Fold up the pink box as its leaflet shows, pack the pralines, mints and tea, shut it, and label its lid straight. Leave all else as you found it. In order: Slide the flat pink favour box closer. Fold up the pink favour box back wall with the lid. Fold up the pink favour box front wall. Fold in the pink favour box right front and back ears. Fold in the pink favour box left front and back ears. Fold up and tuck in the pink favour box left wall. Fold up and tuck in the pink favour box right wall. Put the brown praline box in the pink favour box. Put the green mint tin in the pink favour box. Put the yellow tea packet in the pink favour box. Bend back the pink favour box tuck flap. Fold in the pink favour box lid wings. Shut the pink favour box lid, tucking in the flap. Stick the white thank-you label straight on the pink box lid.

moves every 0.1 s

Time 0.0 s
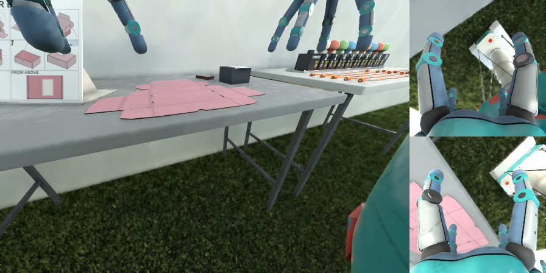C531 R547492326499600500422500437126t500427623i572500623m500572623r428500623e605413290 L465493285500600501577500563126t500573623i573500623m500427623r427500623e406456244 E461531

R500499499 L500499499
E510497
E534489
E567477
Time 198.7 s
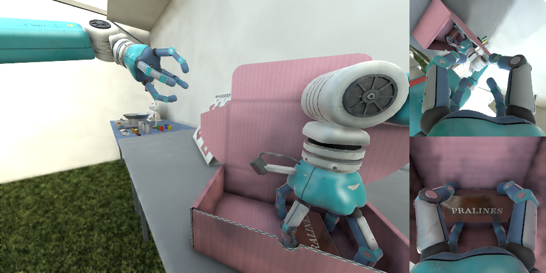C514 R541550290500600500592500538085t500450623i549500623m500547623r454500623e609495267 L483486329585547477527498596052t500533623i533500623m500467623r467500623e385476294 E510514

hold
Rt500499500r495500500
Rt500501500i501500500
hold
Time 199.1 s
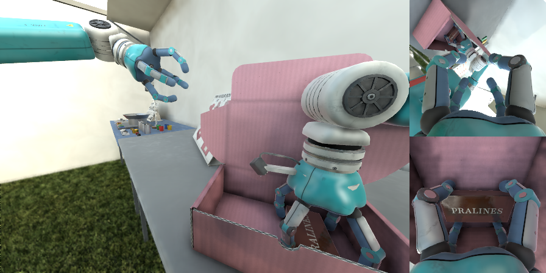C514 R541550290500600500592500538092t500447623i552500623m500552623r448500623e609495267 L483486329585547477527498596052t500533623i533500623m500467623r467500623e385476294 E510514

R500493500
R500486500
R500475499
R500464499
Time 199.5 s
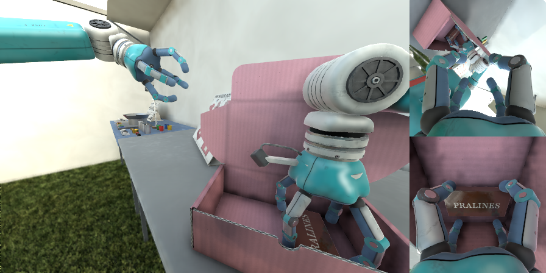C514 R541544290500600500592500538091t500447623i552500623m500552623r448500623e609492268 L483486329585547477527498596052t500533623i533500623m500467623r467500623e384476294 E510514

R500458499
R500456499
R500466499
R500484499
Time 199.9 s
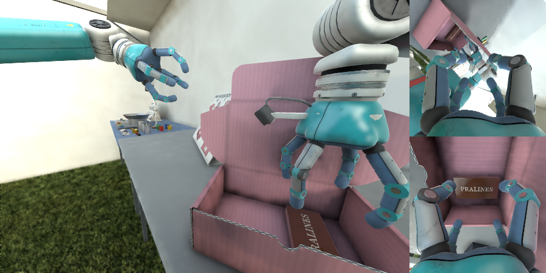C514 R541528290500600500592500538091t500447623i552500623m500552623r448500623e609483269 L483486329585547477527498596052t500533623i533500623m500467623r467500623e385476294 E510514

hold
hold
hold
hold
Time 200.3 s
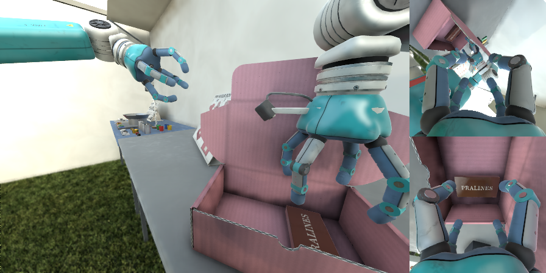C514 R541527290500600500592500538091t500447623i552500623m500552623r448500623e609483269 L483486329585547477527498596052t500533623i533500623m500467623r467500623e385476294 E510514

hold
hold
R517495486499502500500t500495500i505500500m500505500r495500500
R536490473499504501500t500492500i508500500m500508500r492500500
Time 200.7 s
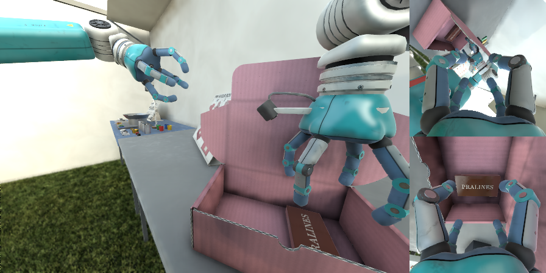C514 R543527288500600499593500537093t500447623i553500623m500553623r447500623e612482267 L483486329585547477527498596052t500533623i533500623m500467623r467500623e385476293 E510514

R546488469499505501500t500493500
R547489472499505500500
R548490478499505500500
R550491481498506500500
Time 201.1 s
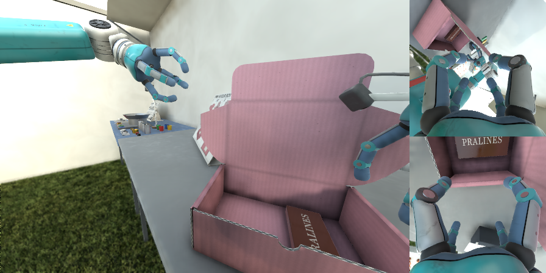C514 R564522277499600499595501530107t500440623i560500623m500560623r440500623e630477249 L483486329585547477527498596052t500533623i533500623m500467623r467500623e385476294 E510514

R552492484498506500500
R552493487499506500500
R552495491499506500500
R553496493499506500500
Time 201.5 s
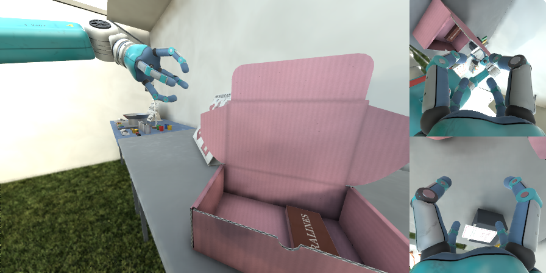C514 R586520272498600497598502521107t500440623i560500623m500560623r440500623e641469225 L483486329585547477527498596052t500533623i533500623m500467623r467500623e385476294 E510514

R554498495500507500500
R554499497500507499500
R554501498500507499500
R553502499500507500500
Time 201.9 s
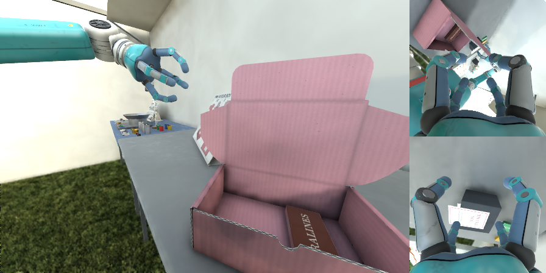C514 R610520271498600497599502511107t500440623i560500623m500560623r440500623e643461207 L483486329585547477527498596052t500533623i533500623m500467623r467500623e385476294 E510514

R553504500500507500500
R553506500500507499500
R553509500500508499500
R553511500501508499500
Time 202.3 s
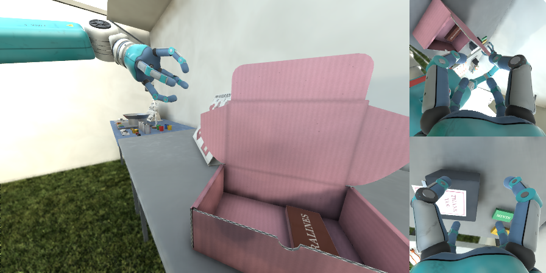C514 R633523271498600497600502500107t500440623i560500623m500560623r440500623e642457201 L483486329585547477527498596052t500533623i533500623m500467623r467500623e385476294 E510514

R552513500501508499500
R551515499501508499500
R549519497501508499500
R547522496501508499500
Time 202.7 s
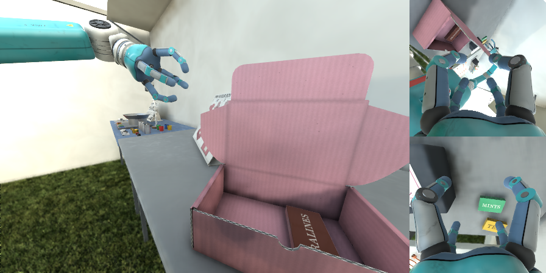C514 R656530270499600498599501488107t500440623i560500623m500560623r440500623e643460202 L483486329585547477527498596052t500533623i533500623m500467623r467500623e385476294 E510514

R541525496501507499500
R532526495501506499500e502512507
R517517496
R505504499
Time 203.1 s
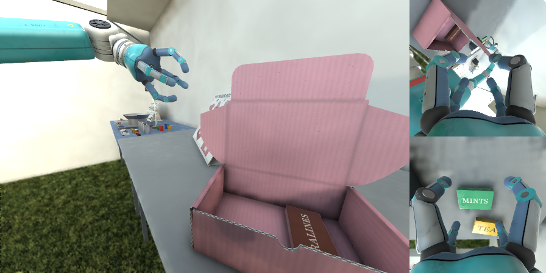C514 R669540269500600499598500480107t500440623i560500623m500560623r440500623e643465205 L483486329585547477527498596052t500533623i533500623m500467623r467500623e384476294 E510514

hold
hold
hold
hold
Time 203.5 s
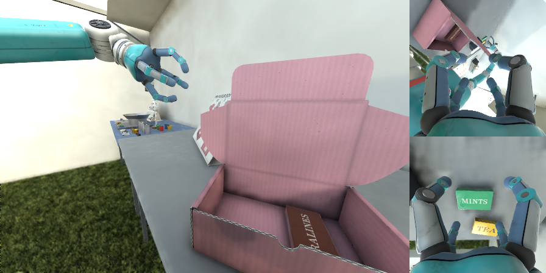C514 R669541269500600499598500480107t500440623i560500623m500560623r440500623e644465205 L483486329585547477527498596052t500533623i533500623m500467623r467500623e384476294 E510514

hold
R500498500
hold
hold
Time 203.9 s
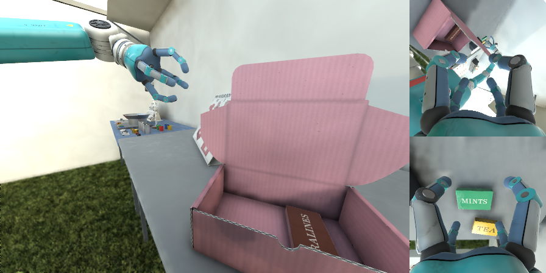C514 R669540269500600499598500480107t500440623i560500623m500560623r440500623e644465205 L483486329585547477527498596052t500533623i533500623m500467623r467500623e385476294 E510514

hold
R500508494501502500500t500506500i496500500m500495500r505500500
R500518490501504500500
R500523491i496500500m500495500
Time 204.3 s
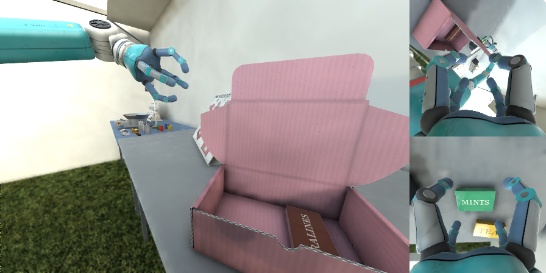C514 R670544267500600500597500477100t500444623i557500623m500557623r443500623e644466204 L483486329585547477527498596052t500533623i533500623m500467623r467500623e385476294 E510514

R499521497i496500500m500495500r505500500
R499512500t500501500i496500500m500495500r505500500
Rt500501500i496500500m500495500r505500500
R500499499t500502500i496500500m500495500r505500500
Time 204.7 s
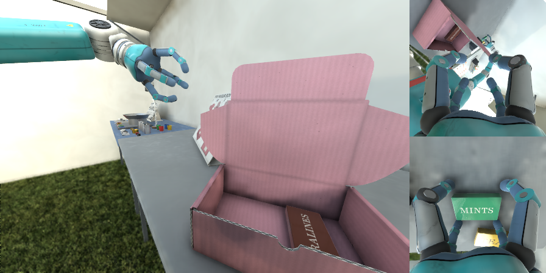C514 R669550266500600500597500477092t500446623i553500623m500552623r448500623e644468204 L483486329585547477527498596052t500533623i533500623m500467623r467500623e384476294 E510514

Rt500503500i495500500m500495500r505500500
Rt500504500i495500500m500495500r505500500
Rt500504500i495500500m500495500r505500500
Rt500504500i495500500m500495500r505500500
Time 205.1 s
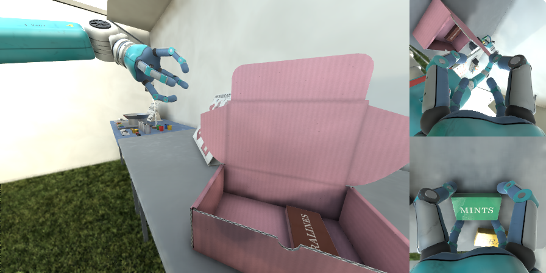C514 R669550266500600500597500477083t500450623i548500623m500546623r454500623e644468204 L483486329585547477527498596052t500533623i533500623m500467623r467500623e385476294 E510514

Rt500503500i495500500m500495500r505500500
Rt500503500i495500500m500495500r505500500
Rt500504500i495500500m500495500r505500500
Rt500505500i495500500m500495500r505500500
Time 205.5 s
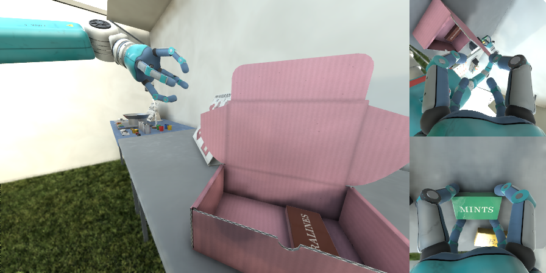C514 R669550266500600500597500477074t500454623i543500623m500541623r459500623e644468204 L483486329585547477527498596052t500533623i533500623m500467623r467500623e385476294 E510514

Rt500505500i500500499m500501500r505500500
Rt500501500i499500500m500499500r501500500
Rt500504500i493500499m500493499r506500499
Rt500508499i486500498m500485497r512500497
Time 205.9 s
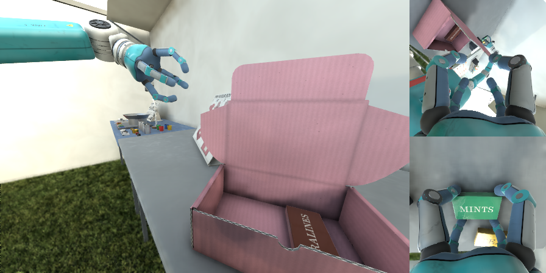C514 R669550266500600500597500477071t500456623i543500623m500541623r461500623e644468204 L483486329585547477527498596052t500533623i533500623m500467623r467500623e385476294 E510514

Rt500511498i482500497m500482496r517500496
hold
Rr515500497
hold
R500496499
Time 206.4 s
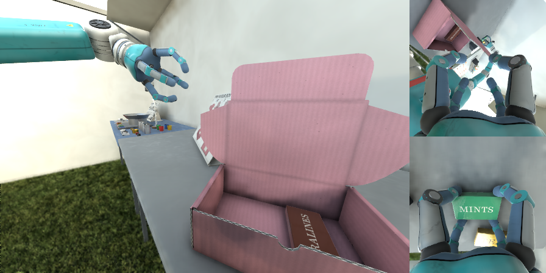C514 R669550266500600500597500477068t500458623i541500623m500539623r462500623e644468204 L483486329585547477527498596052t500533623i533500623m500467623r467500623e385476294 E510514

R498480500
R494463501
R480459504499499500500
R465464506499498499500
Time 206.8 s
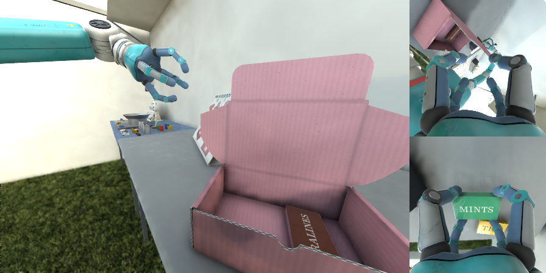C514 R666539267500600500597500477068t500458623i541500623m500539623r462500623e643463202 L483486329585547477527498596052t500533623i533500623m500467623r467500623e385476294 E510514

R456469508499497499500
R453472507499496499500
R452475505499495500500
R451478504499495500500
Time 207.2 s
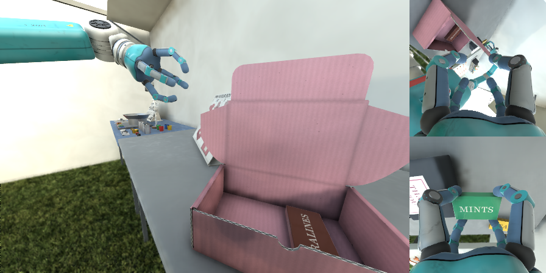C514 R646527271502600499599498483068t500458623i541500623m500539623r462500623e642457201 L483486329585547477527498596052t500533623i533500623m500467623r467500623e385476294 E510514

R450481503499494500500
R449483502499493500500
R448486501499492500500
R447488500500492500500
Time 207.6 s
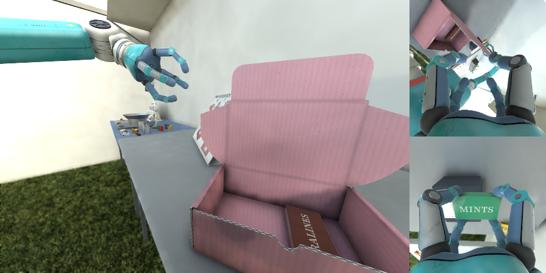C514 R624520272502600497600497493068t500458623i541500623m500539623r462500623e642458204 L483486329585547477527498596052t500533623i533500623m500467623r467500623e385476294 E510514

R447491501500491500500
R447493501500491500500e500513530
R447496501499490501500
R446497501500490501500
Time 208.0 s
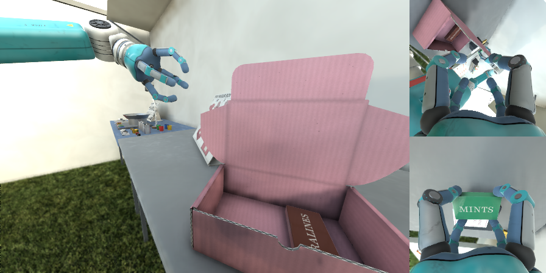C514 R600517272503600497600498507068t500458623i541500623m500539623r462500623e643464216 L483486329585547477527498596052t500533623i533500623m500467623r467500623e385476294 E510514

R447500502500490501500
R447502504500491501500
R447505507500491501500
R447506509501491501500i484501497m501485497r514501497
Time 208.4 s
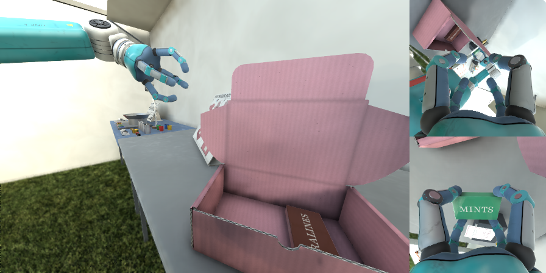C514 R577519274502600497598499521068t500458623i541500623m500539623r462500623e637473237 L483486329585547477527498596052t500533623i533500623m500467623r467500623e384476294 E510514

R448507512501492501500
R450509515501493501500i484501497m501485497r514501497
R452510518501494501500i484501497m501485497r515501497e464512543
R453510521501495501500i484501497m501485497r515501497
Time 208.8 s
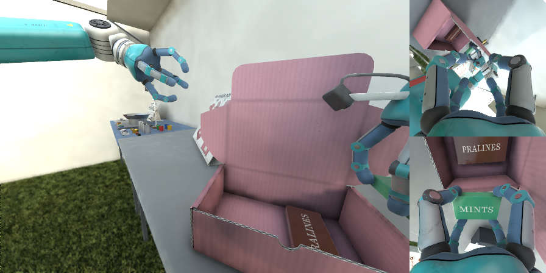C514 R555523281501600499595499532068t500458623i541500623m500539623r462500623e622481259 L483486329585547477527498596052t500533623i533500623m500467623r467500623e384476294 E510514

R457510524501496501500i484501497m501485497r514501497
R463509524501497501500i484501497m501485497r514501497
R478505515i484501497m501485497r514501497
Ri484501497m501485497r514501497
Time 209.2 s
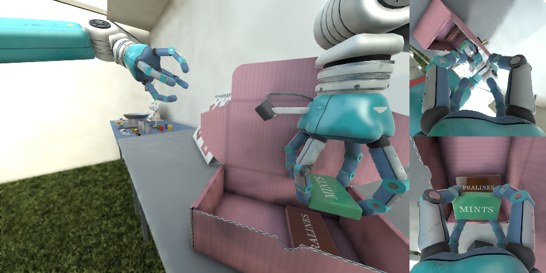C514 R540527290501600499593500536068t500458623i541500623m500539623r462500623e608484270 L483486329585547477527498596052t500533623i533500623m500467623r467500623e385476293 E510514

Ri484501497m502485497r514501497
Ri484501497m502485497r514501497
R500498499i484501497m502485497r514501497
Ri484501497m502485497r514501497
R500506499i484501497m502485497r514501497
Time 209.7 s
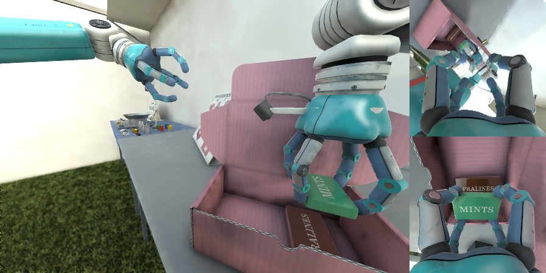C514 R540527290500600500593500536068t500458623i541500623m500539623r462500623e608484270 L483486329585547477527498596052t500533623i533500623m500467623r467500623e385476294 E510514

R500521499i484502497m502485497r514502497
R500531499i484502497m502485497r514502497
R500534499i484502497m502485497r514502497
R499529499i484502497m502485497r514502497
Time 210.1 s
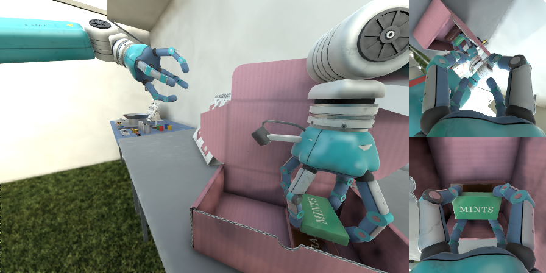C514 R540539290500600500593500535068t500458623i541500623m500539623r462500623e609490268 L483486329585547477527498596052t500533623i533500623m500467623r467500623e384476294 E510514

R499520499i484502497m502485497r514502497
R500511500i484502497m502485497r514502497
Ri484502497m502485497r514502497
Ri484502497m502484497r514502497
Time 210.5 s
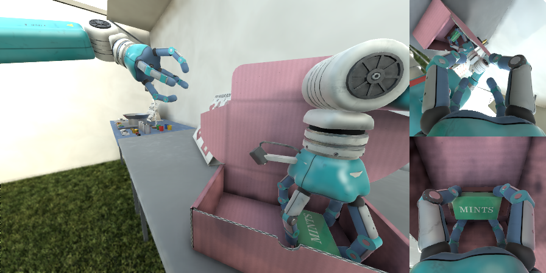C514 R540545290500600500593500536068t500458623i541500623m500539623r462500623e608494268 L483486329585547477527498596052t500533623i533500623m500467623r467500623e385476294 E510514

R500499499i484502497m502484497r514502497
Ri484502497m502484497r514502497
Rt500505500i492501499m501492499r507501499
Rt500501500i499500500m500500499r501500500
R500498499t500498500i501500500m500501500r499500500
R500497499t500497500i503500500m500502500r497500500
R500489499t500496500i504500500m500503500r496500500
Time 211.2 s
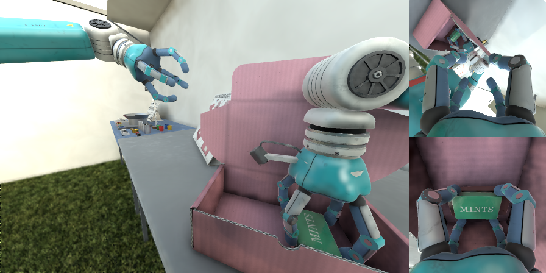C514 R540545290500600499593500536073t500455623i544500623m500541623r460500623e609494267 L483486329585547477527498596052t500533623i533500623m500467623r467500623e385476294 E510514

R500477499t500495500i505500500m500508500r491500500
R500465500i504500500
R500456499t500499500m500505500r495500500
R500462499t500501500i501500500
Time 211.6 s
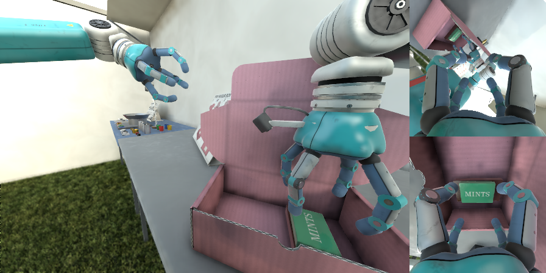C514 R540530290500600500593500536083t500451623i548500623m500548623r453500623e609486269 L483486329585547477527498596052t500533623i533500623m500467623r467500623e385476294 E510514

R500480499
hold
hold
hold
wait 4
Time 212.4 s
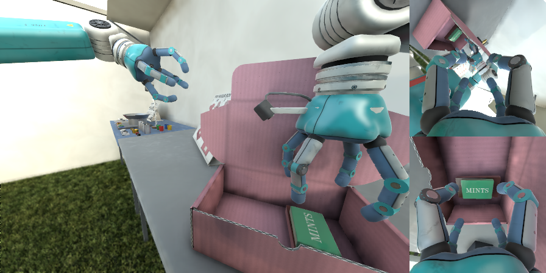C514 R540527290500600500593500536082t500452623i548500623m500548623r453500623e609484270 L483486329585547477527498596052t500533623i533500623m500467623r467500623e385476294 E510514

R519496487500503500500t500492500i508500500m500508500r491500500
R538493476499506499500t500483500i517500500m500517500r483500500
R547492473498508499500i517500500m500517500r483500500
R547492475498508499500t500489500
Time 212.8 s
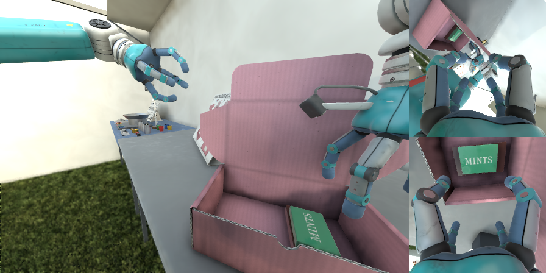C514 R556525281501600498596500527113t500437623i563500624m500563623r437500624e620482261 L483486329585547477527498596052t500533623i533500623m500467623r467500623e384476294 E510514

R548493477498508499500
R549493478498508499500
R549493479498508498500
R549493481498508498500
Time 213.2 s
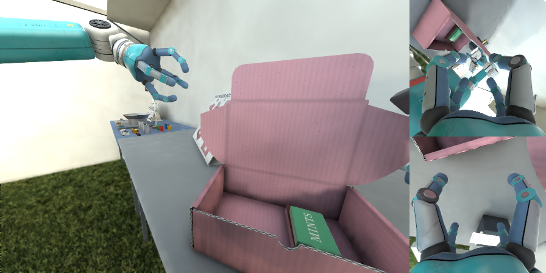C514 R577522272502600495599498515119t500434623i566500623m500566623r435500623e636476240 L483486329585547477527498596052t500533623i533500623m500467623r467500623e385476294 E510514

R550494483499508499500
R551495485499508499500
R551496486499508499500
R551497487499508499500
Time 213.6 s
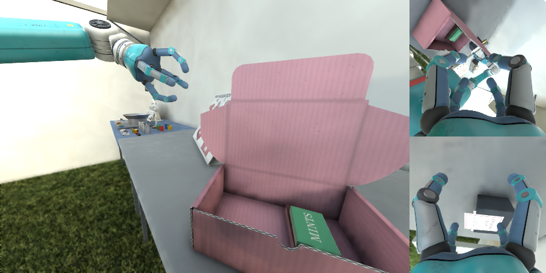C514 R599521266503600494600498503119t500434623i566500623m500566623r435500623e643465216 L483486329585547477527498596052t500533623i533500623m500467623r467500623e385476294 E510514

R552498488499508499500
R552499489500508499500
R552500491500508500500
R552501491500507500500
